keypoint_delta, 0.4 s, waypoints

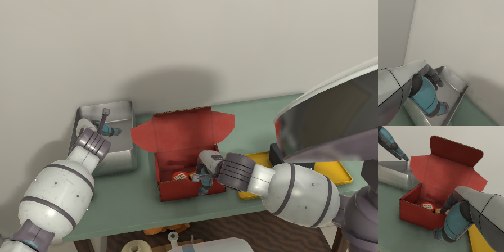R -19 813 793, -30 94 17, -8 -20 98, 28, tips 22 25 154, 22 92 155, 8 54 92. L -323 706 957, 37 57 73, 89 0 -45, 46, tips 21 -25 153, 30 -91 155, 6 -91 155. Base. Camera 883, -4 60 80, 100 7 0

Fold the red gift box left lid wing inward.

R501509501497499502498502493t500500500i500500500m500501504 L517510509498511489506518485t500500500i500500500m500500500 B500500500
